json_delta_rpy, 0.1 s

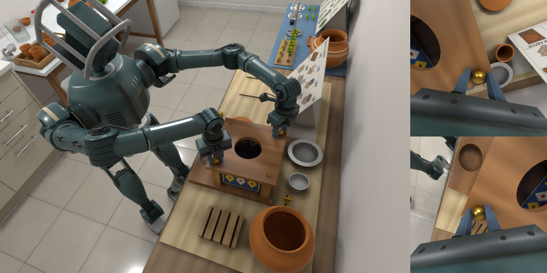R 469 70 188, 1 0 -100, 53 85 0, 28. L 583 314 188, 0 0 -100, 23 97 0, 36. Base. Camera 823 -297 955, -46 43 -78, 76 64 -9

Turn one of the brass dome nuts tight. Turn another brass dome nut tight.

{"right": {"position": {"x": -0.1, "y": 0.0, "z": 0.0}, "rotation": {"roll": 0.3, "pitch": -0.2, "yaw": -10.3}, "grip": 0.00}}
